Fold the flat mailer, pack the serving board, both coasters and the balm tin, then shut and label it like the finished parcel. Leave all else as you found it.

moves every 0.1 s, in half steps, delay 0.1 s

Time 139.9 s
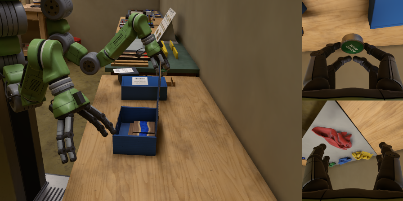C525 R465603402545585472553500585126t518426647i518574647m482574647r482426647e396599463 L521604562553585494512500599049t518531646i518467646m482490641r482508641e431602573

B496494502
B489482506
B482469510
L491492491 B476458513
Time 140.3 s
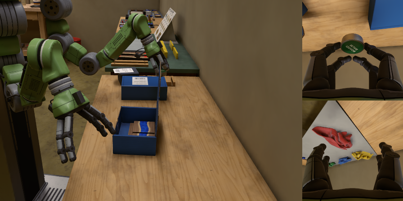C525 R464603401545585472552500585126t518426647i518574647m482574647r482426647e395599461 L520604562552585493512501599049t518531646i518467646m482490641r482508641e428602571

B471450515
B468446517
B469447517
B471450516
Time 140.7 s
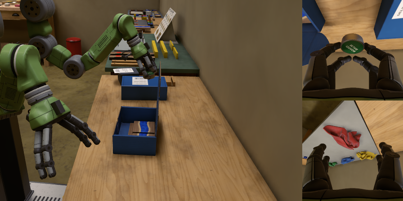C525 R455603385546585474549500587126t518426647i518574647m482574647r482426647e384599444 L503603549553585496507500600049t518531646i518467646m482490641r482508641e413602555

B475457513
B481467510
B488480506
hold
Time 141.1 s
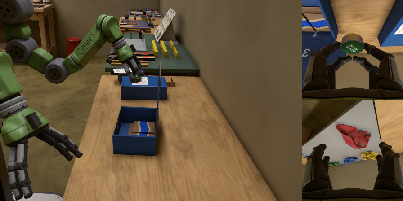C525 R448604371548585477545500589126t518426647i518574647m482574647r482426647e375599427 L489603536553585498503500600049t518531646i518467646m482490641r482508641e400602540

hold
hold
hold
hold
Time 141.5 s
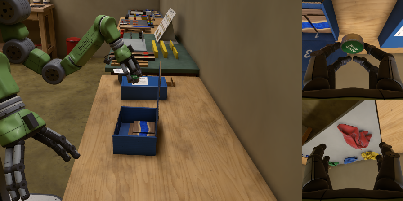C525 R448603372547585476545500590126t518426647i518574647m482574647r482426647e374599426 L489604537553585498502501600049t518531646i518467646m482490641r482508641e398602538

hold
hold
hold
hold
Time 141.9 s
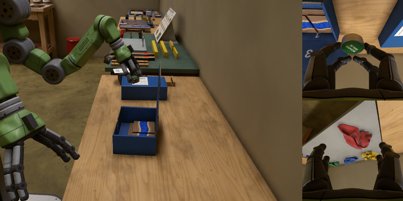C525 R447603370548585477545500589126t518426647i518574647m482574647r482426647e374599426 L488604536553585498503500600049t518531646i518467646m482490641r482508641e398602538

hold
L498502495
L501514453499500502500
L503528406500500504500
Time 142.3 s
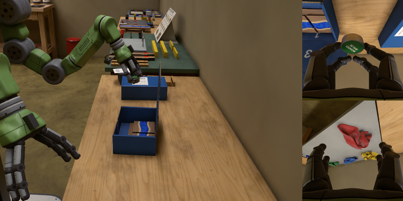C525 R448603371547585476545500589126t518426647i518574647m482574647r482426647e374599426 L489604536553585498503500600049t518531646i518467646m482490641r482508641e398602538

L505536382
L506540380500500504500
L506540383500500504500
L505538385500500504500
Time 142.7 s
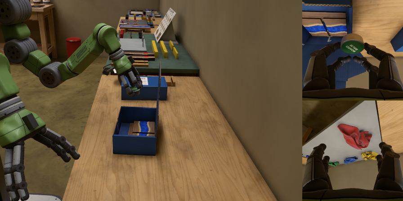C525 R447603371547585476545500589126t518426647i518574647m482574647r482426647e374599426 L490611514550587499502500600049t518531646i518467646m482490641r482508641e399604529

L503536388
L504532400498500504500
L501520435
L500508470
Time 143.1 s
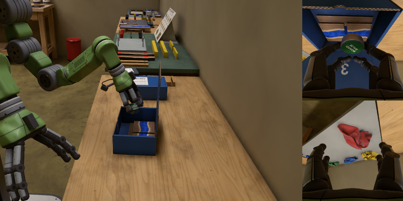C525 R448603371547585476545500589126t518426647i518574647m482574647r482426647e374599426 L491619493548588499502500600049t518531646i518466646m482490641r482508641e401603519

L499502493
hold
hold
hold
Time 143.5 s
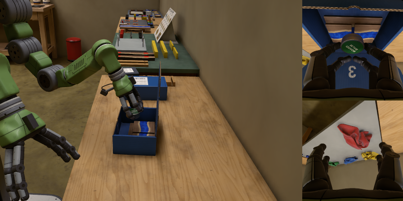C525 R447603371547585476545500589126t518426647i518574647m482574647r482426647e374599426 L492621486547588499502500600049t518531646i518467646m482490641r482508641e402602518

L515532501
L530564500
L531574501
L524562502
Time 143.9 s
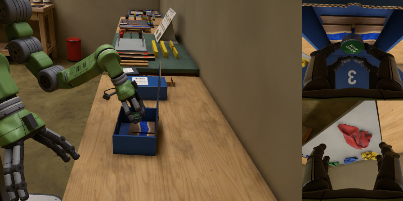C525 R447603371547585476545500589126t518426647i518574647m482574647r482426647e374599426 L495627486547588499502500600049t518531646i518467646m482490641r482508641e402604518

L512548502
L504534502t500488497i500518496r500501500
L496520503t500496499i500506499r500501500
Lt500501500i500499500m500499500
